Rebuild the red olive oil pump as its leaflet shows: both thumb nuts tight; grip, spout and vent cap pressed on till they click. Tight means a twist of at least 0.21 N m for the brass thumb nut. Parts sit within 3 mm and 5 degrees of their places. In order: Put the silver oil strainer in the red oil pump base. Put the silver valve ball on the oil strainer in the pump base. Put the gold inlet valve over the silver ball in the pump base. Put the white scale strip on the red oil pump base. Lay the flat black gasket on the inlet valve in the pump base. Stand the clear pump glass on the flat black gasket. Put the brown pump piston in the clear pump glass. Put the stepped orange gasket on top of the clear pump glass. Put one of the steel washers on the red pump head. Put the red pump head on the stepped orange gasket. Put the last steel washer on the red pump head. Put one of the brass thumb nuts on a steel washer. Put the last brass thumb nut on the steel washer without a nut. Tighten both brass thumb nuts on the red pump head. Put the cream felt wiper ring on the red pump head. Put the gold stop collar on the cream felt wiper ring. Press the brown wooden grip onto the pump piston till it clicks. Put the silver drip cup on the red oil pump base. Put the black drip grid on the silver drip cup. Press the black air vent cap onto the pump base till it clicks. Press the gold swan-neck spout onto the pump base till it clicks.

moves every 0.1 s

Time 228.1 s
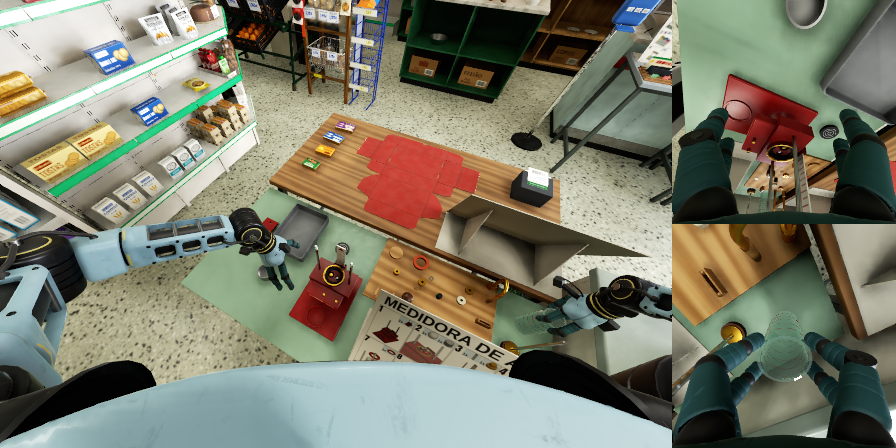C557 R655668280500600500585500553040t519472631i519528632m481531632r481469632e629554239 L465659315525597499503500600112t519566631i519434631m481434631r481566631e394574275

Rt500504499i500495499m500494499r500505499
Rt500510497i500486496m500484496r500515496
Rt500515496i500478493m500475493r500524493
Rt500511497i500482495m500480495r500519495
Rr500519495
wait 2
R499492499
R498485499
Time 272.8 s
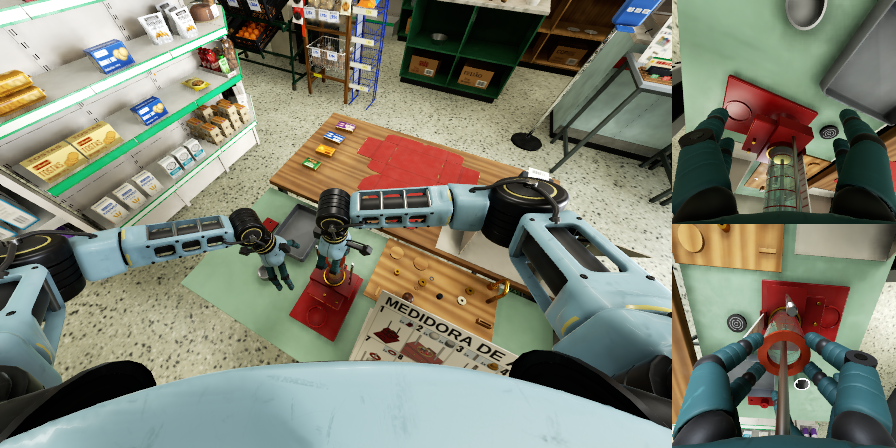C557 R501642313500600500461500408042t518471631i519529631m481530631r481471631e574570299 L465659315526597499503500600112t519566631i519434631m481434631r481566631e395574275

Rt500492500i500507500m500507500r500493500
Rt500495500i500505500m500504500r500495500
hold
hold
hold
R501490499 L495499501500496501500t500488500i500512500m500512500r500488500
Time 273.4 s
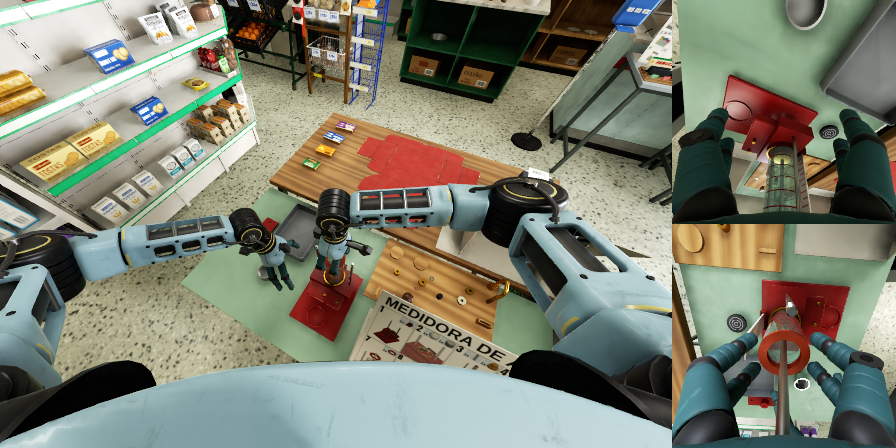C557 R501642313500600500461500408054t518465631i519535631m481535631r481465631e574570299 L465659315526597499503500600112t519566631i519434631m481434631r481566631e395574275

R501478499 L490499502500491501500
R501465499 L483498503500485502500t500489500i500511500m500511500r500489500
R501458499 L478498504500482503500t500491499i500510499m500510499r500490499
R500454499 L476498505500480504500t500494500i500509501m500509501r500491501
R502453499 L475498506500479504500t500497500i500503500m500503500r500497500
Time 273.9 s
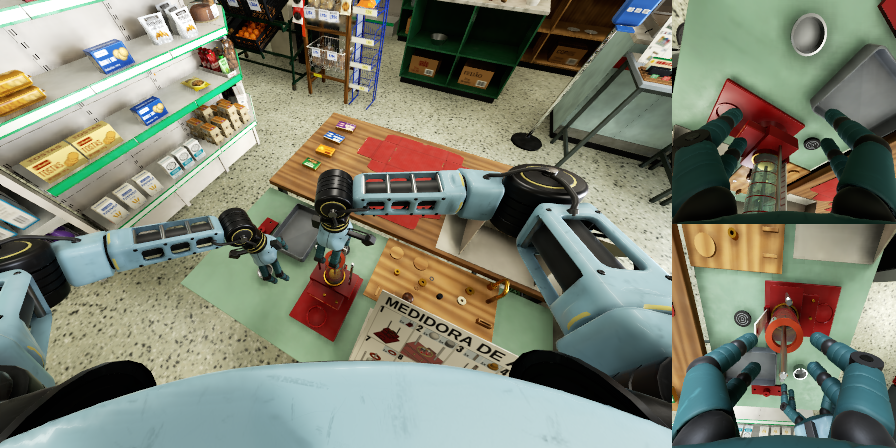C557 R501627313500600501461501408054t518465631i519535631m481535631r481465631e576564301 L458659317522597504482500598083t519549631i519450631m481450631r481550631e391572271

R513458498 L474498506499479504500t500493501i500509501m500509501r500491501
R526466498 L474498506499479504500t500486500i500520499m500520499r500480499
R541486497499503500500 L474499506499478504500t500497500i500504500m500504500r500496500
R551508495499506500500 L475498506499478504500t500505499i500494499m500494499r500506499
R555526492499508500500e548506476 L475498506498478504500
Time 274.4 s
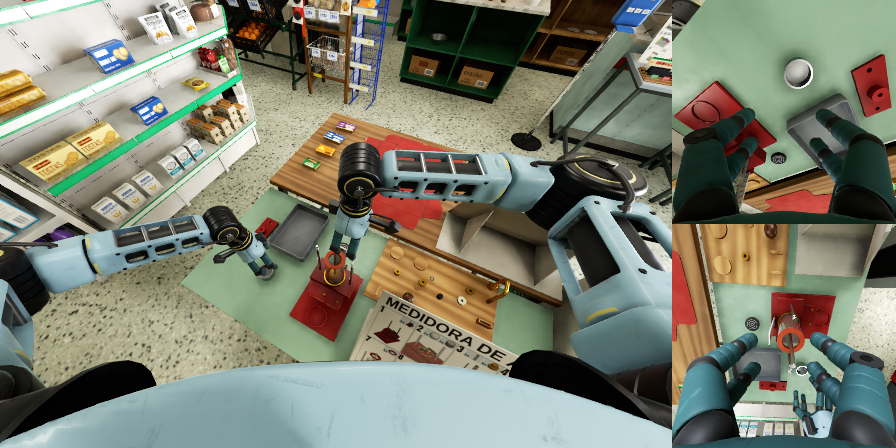C557 R513616312500600500458500409054t518465631i519535631m481535631r481465631e589559298 L446658320514599508450500587068t519543631i519459632m481459632r481541632e388570267

R553535491500509500500e543507474 L475498506498479504500
R550540489500509499500 L474498506497479503500t500502500
R547542487500510499500 L474498506497479503500
R545543486499510499500 L474498506497479503500
R545543485500510500500 L474499506497479503500
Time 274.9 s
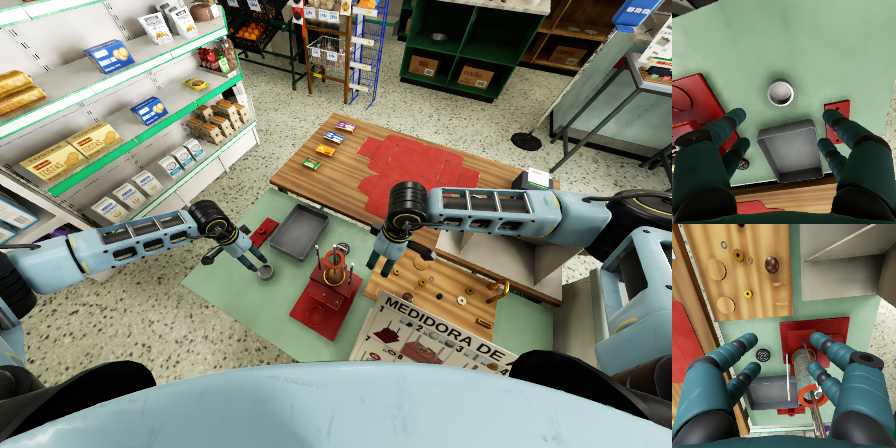C557 R535634308500600500445500416054t518465631i519535631m481535631r481465631e606564285 L433658323507599507425501566080t519548631i519452631m481452631r481548631e386569266

R545544484500509500500 L474499507497479503500
R544544482500509500500 L474498507497478503500
R544543481500509499500 L474498506497478502500
R543543480500510499500 L474498506497479502500
R543543479500510500500 L474498506497480502500
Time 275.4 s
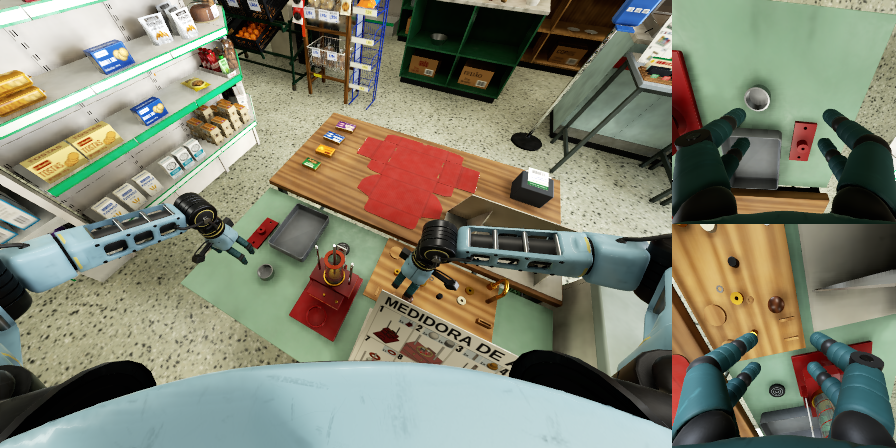C557 R552652302500600500435500424054t518465631i519535631m481535631r481465631e617567271 L422657326502600504408500540080t519548631i519452631m481452631r481548631e385569265

R542542479500510500500 L476498506497481502500
R543542478501509500500 L481499505498484501500
R543541477501509500500 L486499503498488501500
R543541475500509500500e507500484 L492499501499493500500
R542540475500510500500 L496499500
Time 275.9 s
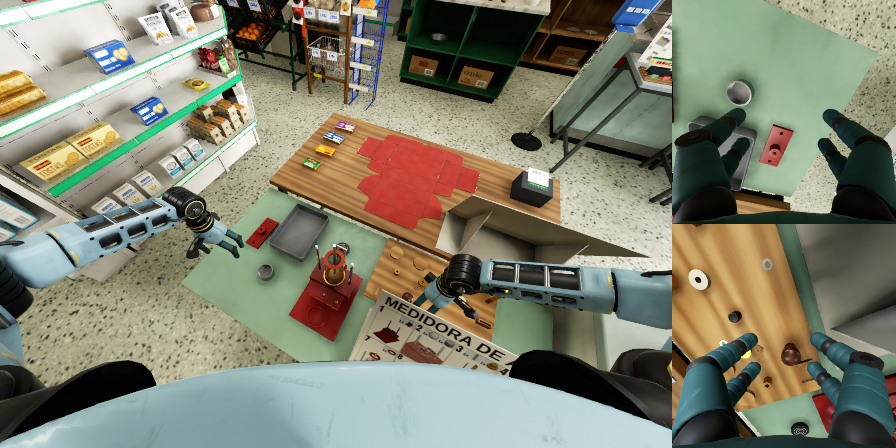C557 R573674291499600500423499436054t518465631i519535631m481535631r481465631e622568260 L413657329500600500401500515080t519548631i519452631m481452631r481548631e385568265

R540539475500509499500
R537537477501509499500
R531531481501507500500
R523523486500505500500
R513513491500503500500
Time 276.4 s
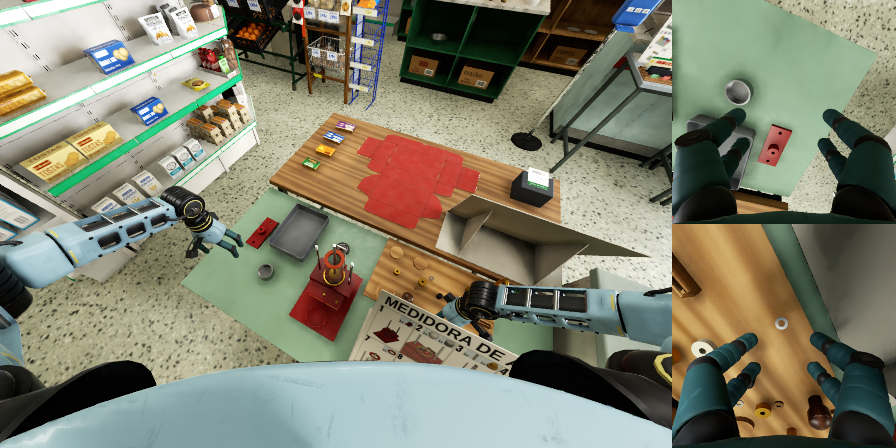C557 R589689283499600500416500446054t518465631i519535631m481535631r481465631e622570256 L413657329500600500401500514080t519548631i519452631m481452631r481548631e385568265

hold
R501501498
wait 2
Rt500498501i500502501m500502501r500498501
Rt500491502i500509502m500509502r500491502
Rt500482502i500520502m500520502r500480502
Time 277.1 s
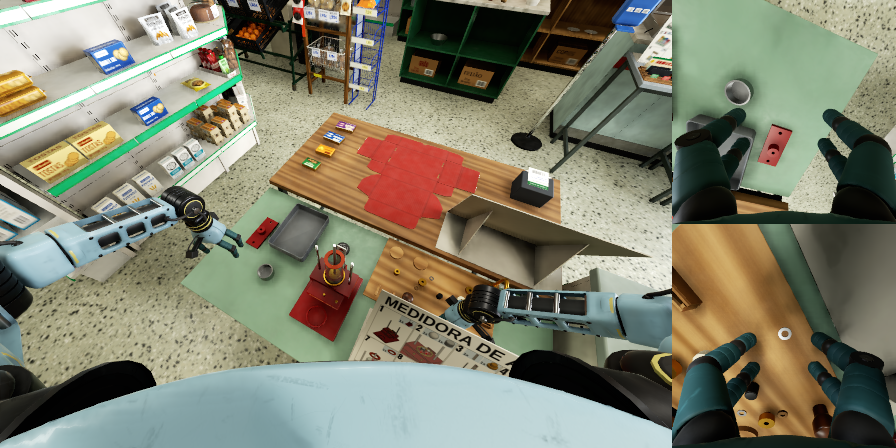C557 R590691282500600500415500447056t518464632i519536632m481536631r481464631e623571256 L413657329500600500401500514080t519548631i519452631m481452631r481548631e385568265

Rt500475499i500526499m500526500r500474500
Rt500480498i500523498m500523498r500477498
Rt500486498m500515498
hold
hold
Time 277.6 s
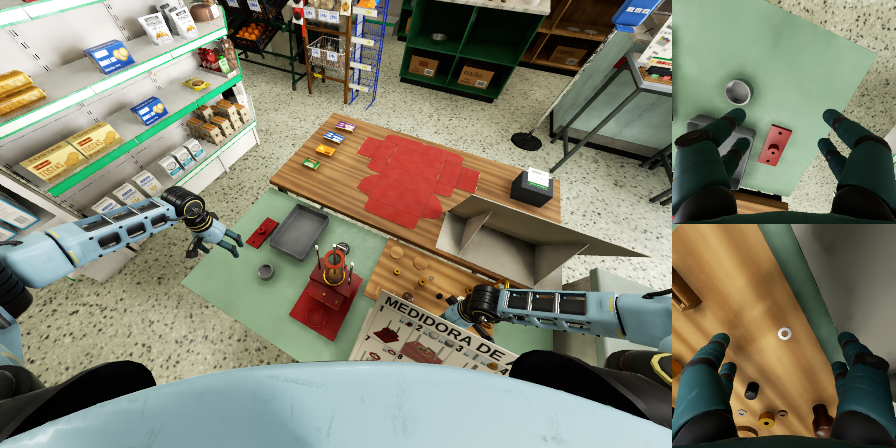C557 R590691282500600500415500447112t518434631i519565631m481566631r481435631e622571256 L413657329500600500401500514080t519548631i519452631m481452631r481548631e385568265

hold
Rt500512500i500488500m500488500r500512500
R500500500500499500500
Rt500510500i500489500m500489500r500512500
R500500499500500500500t500510499i500490499m500490499r500511499
Rt500510500i500489500m500489500r500511498
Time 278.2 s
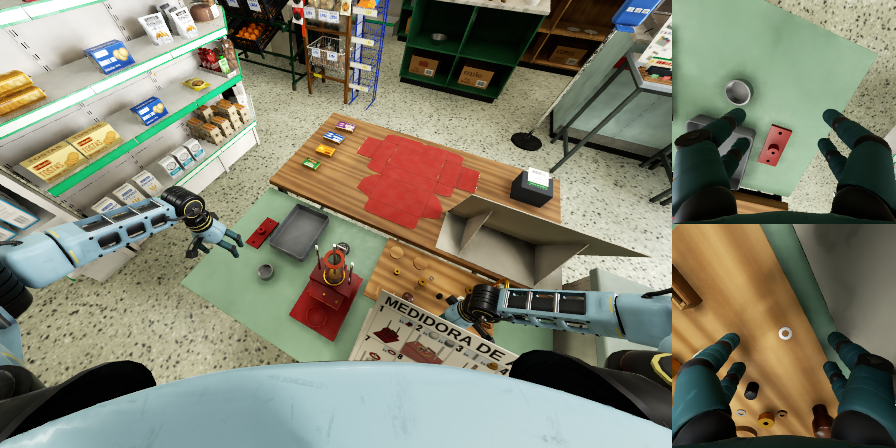C557 R590691282500600500416500446089t518447632i519553631m481553631r481448631e622571256 L413657329500600500401500514080t519548631i519452631m481452631r481548631e385568265

R500501499t500511496i500489495m500489496r500512493
R499507499t500512488i500488489m500489489r500514486
R499515500t500516482i500483482m500485483r500516483
R498518499t500514484i500486484m500485484r500513486
R499517500t500510489i500489488m500488488r500510490
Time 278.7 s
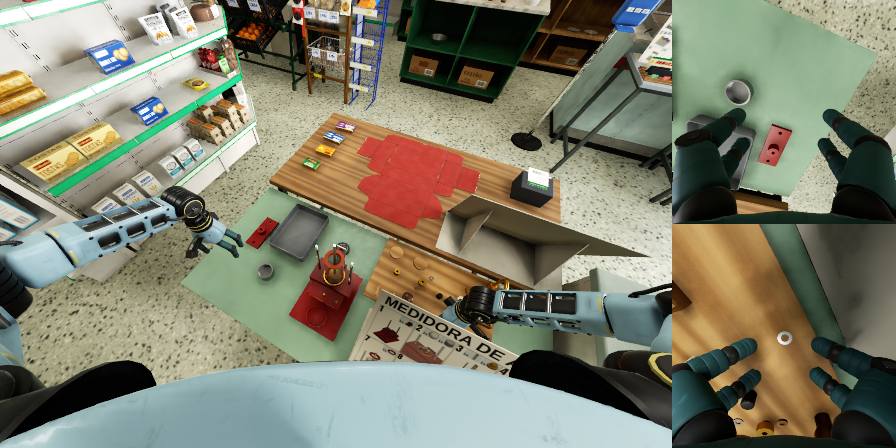C557 R590694282499600500416499447050t519467618i519534619m481535620r481468617e621574258 L413657329500600500401500514080t519548631i519452631m481452631r481548631e385568265

R499513499t500509494i500492492m500491492r500508494
R500510499t500502499i500497498m500496498r500502499
Rt500503499i500495498m500495498r500504498 L500499499
Rt500507496i500489494m500489494r500510494
Rt500511492i500484489m500484489r500516489
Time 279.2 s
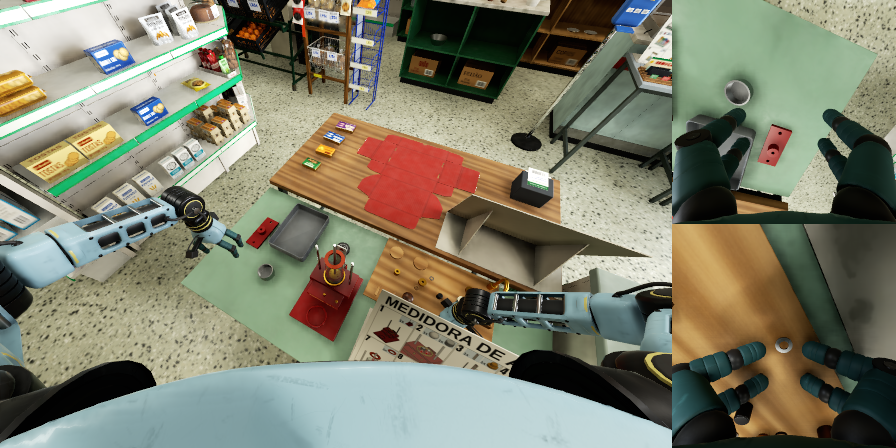C557 R590699282499600500416500446027t519478609i519522609m481522609r481478609e619577259 L413657329500600500401500514080t519548631i519452631m481452631r481548631e386568266

Rt500511494i500486491m500486491r500514491
Rt500497502i500505503m500505503r500495503
hold
hold
Rr500495503
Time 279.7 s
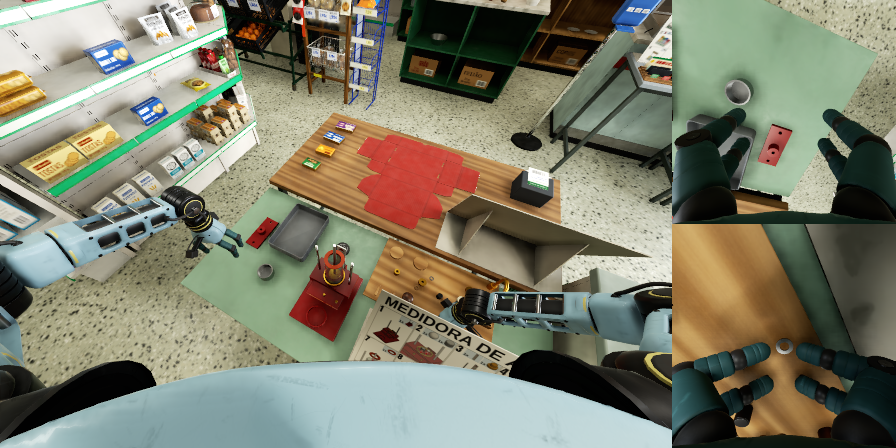C557 R590699282500600500416500446023t519480608i519519608m481519608r481481608e619577259 L413657329500600500401500514080t519548631i519452631m481452631r481548631e385568265

Rt500498501
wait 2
Rt500504501i500496501m500495501r500504501
hold
Rt500505500i500495500m500495500r500505500
Rt500505500i500495500m500495500r500505500
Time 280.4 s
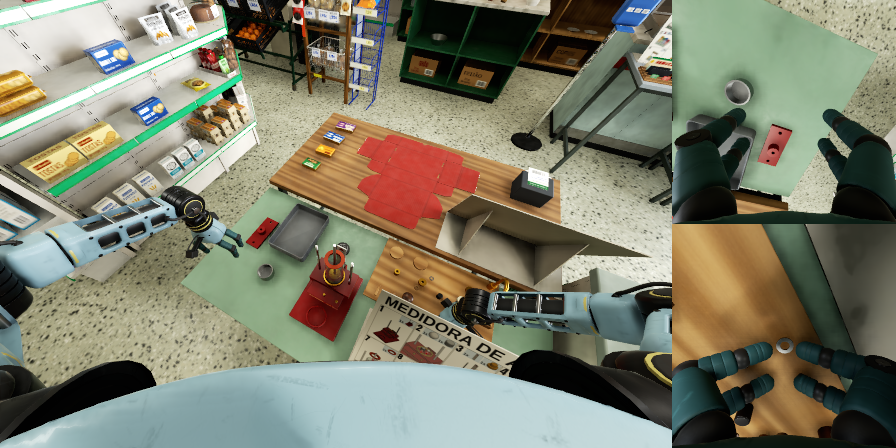C557 R590699282500600500416500446018t519483609i519517609m481517609r481483609e619577259 L413657329500600500401500514080t519548631i519452631m481452631r481548631e385568265

Rt500505500i500495500m500495500r500505500
R500501499t500505500i500495500m500495500r500505500
Rt500505500i500495500m500495500r500505500
Rt500505500i500495500m500495500r500505500
Rt500505500i500495500m500495500r500505500
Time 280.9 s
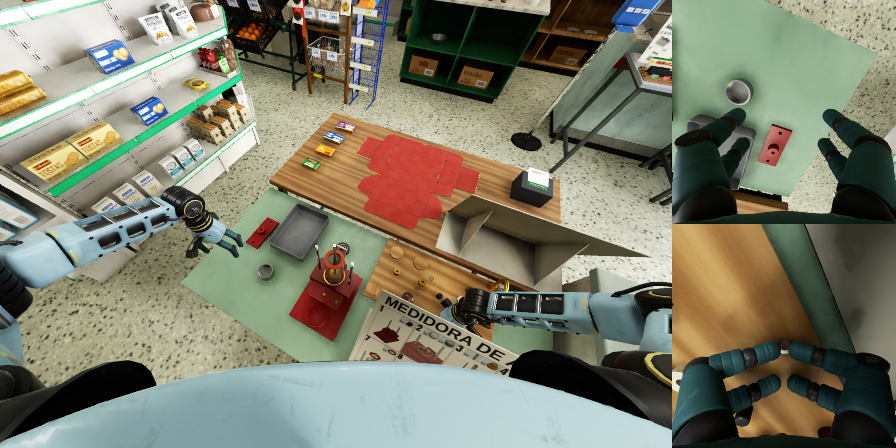C557 R590699282500600500416500446006t519490609i519512609m481510609r481489609e619577259 L413657329500600500401500514080t519548631i519452631m481452631r481548631e386568265

Rt500499500i500500499m500495500r500505500
Rt500501499i500499499m500498500r500503500
Rt500503498i500496498m500499499r500501499
Rt500504498i500495497m500498497r500502497
R500500499
R500497499
R500493499
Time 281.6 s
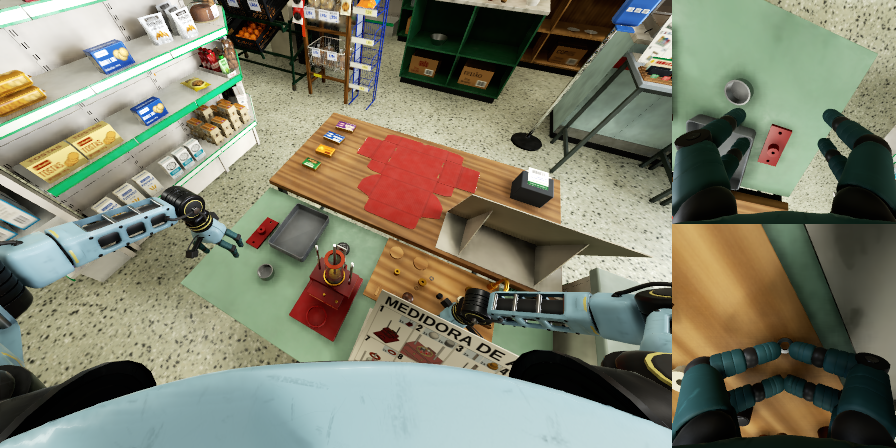C557 R590699282500600500416500446006t519490609i519512609m481506608r481493608e619577259 L413657329500600500401500514080t519548631i519452631m481452631r481548631e385568265

R500490499
R500489499
hold
R499496500
hold
